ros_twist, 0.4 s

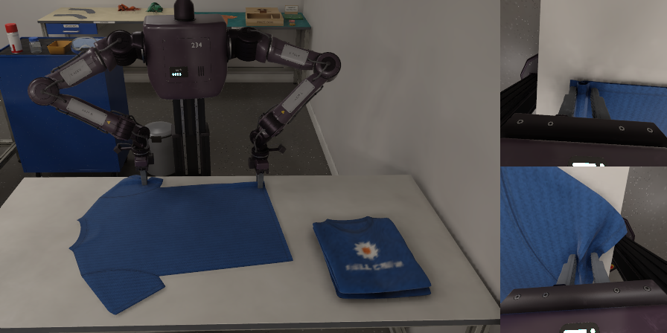R 124 -200 814, 0 0 -100, -100 0 0, 24. L 217 252 814, 0 0 -100, 100 0 0, 24. Base. Camera 1684 -48 1753, -85 15 -50, 17 99 1

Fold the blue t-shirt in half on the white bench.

right_twist: {linear: {x: 0.009, y: 0.000, z: 0.000}, angular: {x: -0.01, y: -0.01, z: 0.00}}
right_gripper: {position: 0.015}
left_twist: {linear: {x: 0.010, y: -0.001, z: 0.000}, angular: {x: 0.01, y: 0.00, z: 0.00}}
left_gripper: {position: 0.015}
cmd_vel: {linear: {x: 0.000, y: 0.000}, angular: {z: 0.000}}
